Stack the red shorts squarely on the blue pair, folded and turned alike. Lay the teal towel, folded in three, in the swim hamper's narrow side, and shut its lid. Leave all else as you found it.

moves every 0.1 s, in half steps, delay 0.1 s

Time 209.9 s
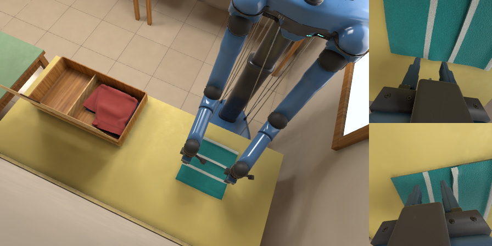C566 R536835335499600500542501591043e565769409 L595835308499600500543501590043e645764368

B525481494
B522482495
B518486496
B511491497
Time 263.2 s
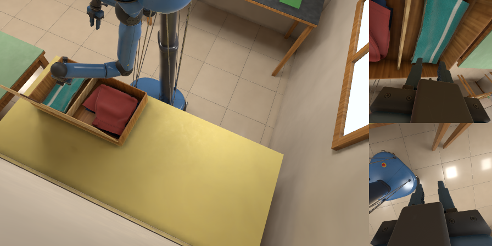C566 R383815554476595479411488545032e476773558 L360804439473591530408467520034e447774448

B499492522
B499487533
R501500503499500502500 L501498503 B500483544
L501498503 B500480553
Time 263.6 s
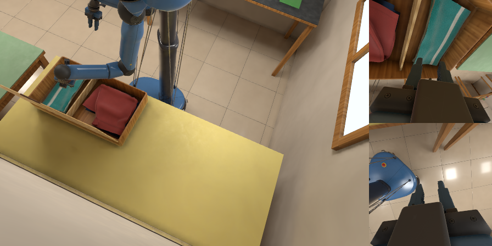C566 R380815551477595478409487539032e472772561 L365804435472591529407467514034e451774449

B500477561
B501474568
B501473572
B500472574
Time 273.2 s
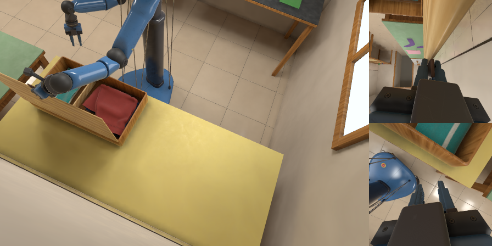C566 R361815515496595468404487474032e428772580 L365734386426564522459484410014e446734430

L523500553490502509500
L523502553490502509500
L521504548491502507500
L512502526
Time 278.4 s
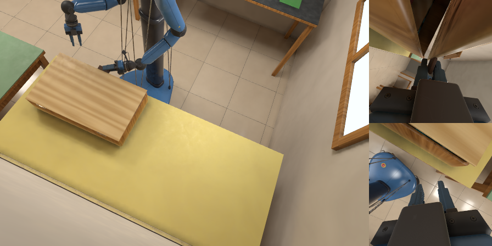C566 R361815515496595468404487474032e428772580 L406819474402515490488404474015e521767516

hold
L500498500
hold
L501506503499500502500
L504512508497500501500
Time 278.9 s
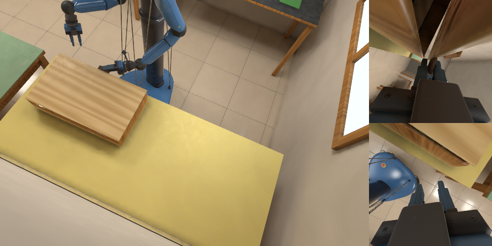C566 R361815515496595468404487474032e428772580 L406819474402515490488404474015e521768515

L504516508496500501500
L502516505496500501500
L501514503497500501500
L501514503497500501500
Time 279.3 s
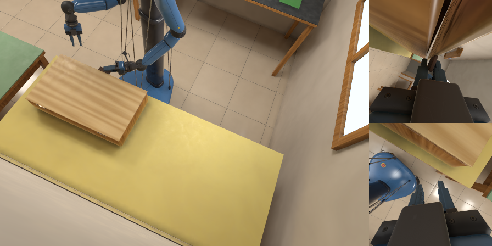C566 R361815515496595468404487474032e428772580 L407823475401514490489403477015e521768514

L502512501497500501500
L500510500497500501500
L500506500497500501500
L500506500497502501507
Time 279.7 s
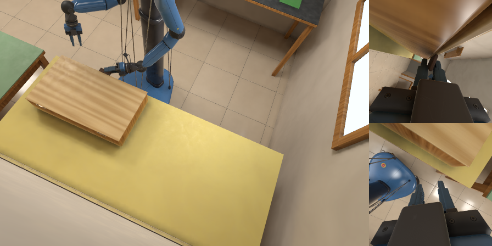C566 R361815515496595468404487474032e428772580 L407825475401512490490403478015e519769513

L500506500
L500506500501500498517
L501504503
L501500503500500500512
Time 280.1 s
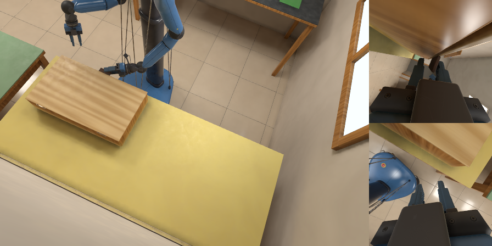C566 R361815515496595468404487474032e428772580 L407827475401512490491403479032e518769512

L503500503
L502500505
hold
hold
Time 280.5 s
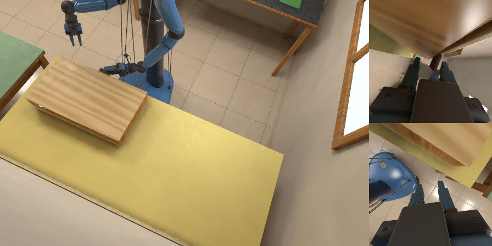C566 R361815515496595468404487474032e428772580 L407827476401512490491403479044e519769512

hold
R500500500500500500511 L502500505500500500509
R500500500500500500532 L505500510500500500526
L507498515
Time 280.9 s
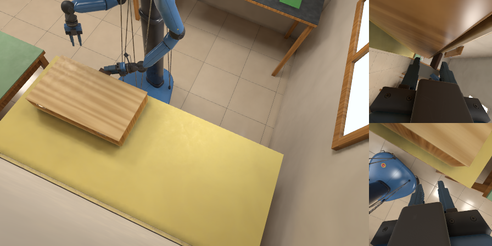C566 R361815515496595468404487474032e428772580 L407827477401512490490403479044e519769512

R500498500500500500540 L508498518500500500540
R500498500500500500540 L508498518500500500531
R500500500500500500540 L508498518500500500524
R500500500500500500533 L507500515
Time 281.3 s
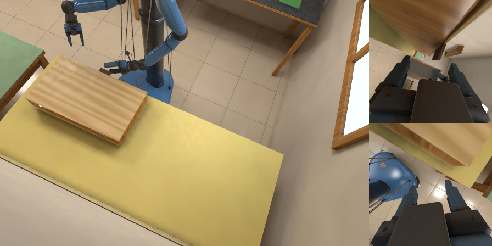C566 R361815515496595468404487474068e428772580 L409827481401512490490403479091e523768509

L505502510
hold
hold
hold
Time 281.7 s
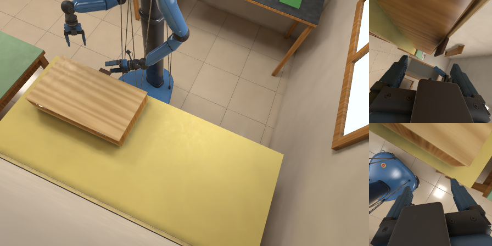C566 R361815515496595468404487474091e428772580 L410827483401512490490403479093e526767507

hold
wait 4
L499498502
hold
hold
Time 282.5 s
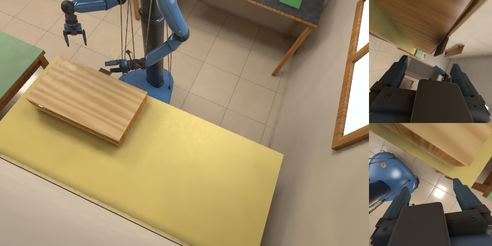C566 R361815515496595468404487474094e428772580 L410827483401512490490403479093e526767507

hold
B496499500
B486496500
L501498503 B472492500
B460489501
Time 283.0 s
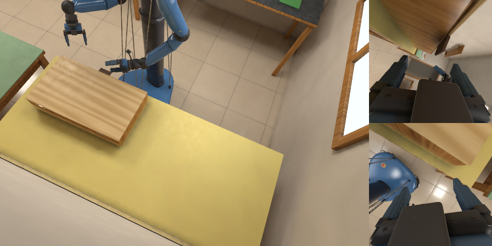C566 R361816517496595468404487474094e429772582 L411827484401512490490403479093e527767509

B451487501
B448486500
B449486500
B456488501
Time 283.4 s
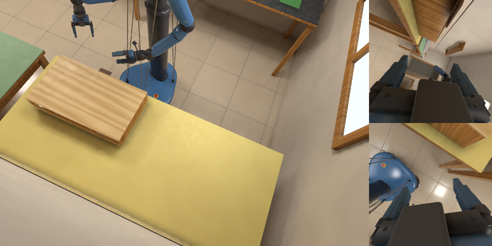C566 R371815537496595468404487474094e438772601 L420826505401512490490403480093e536767528

B467491501
B480495500
hold
hold
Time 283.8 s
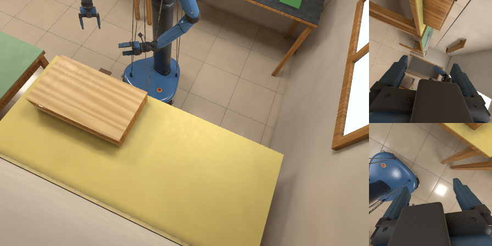C566 R378815552496594467404487474094e444772616 L427826520401512490491403480093e543767543

hold
hold
hold
hold
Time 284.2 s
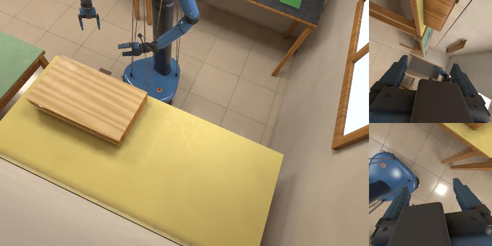C566 R377816550496595468404487474094e444772616 L427827518401512490490403479093e543767543

hold
hold
hold
hold
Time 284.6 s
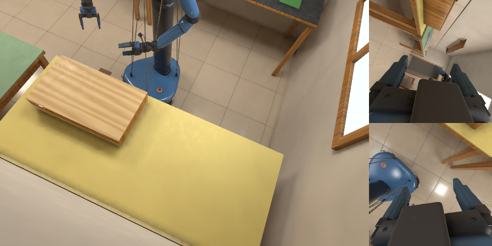C566 R378815552496594468404487474094e444772616 L427826519401512490490403480093e543767543

hold
hold
hold
hold
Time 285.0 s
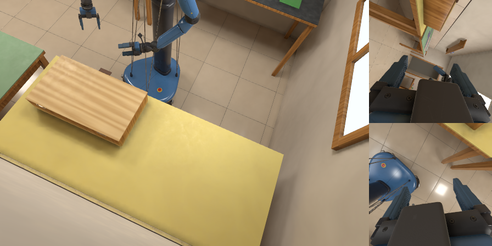C566 R377815551496595468404487474094e444772616 L427827519401512490490403479093e543767543

hold
hold
hold
hold
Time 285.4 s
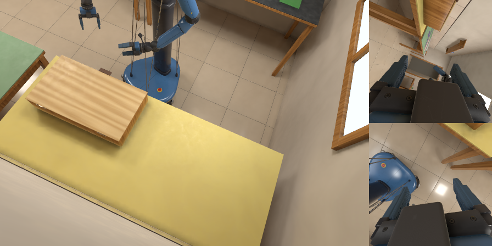C566 R378815551496595468404487474094e444772616 L427827519401512490490403479093e543767543

hold
hold
hold
hold
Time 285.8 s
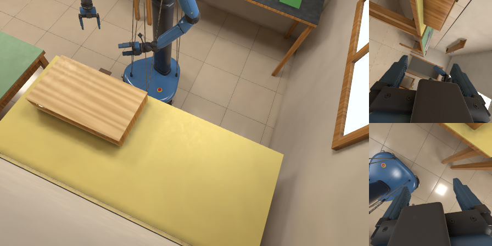C566 R378815551496595468404487474094e444772616 L427827519401512490490403479093e543767543

done
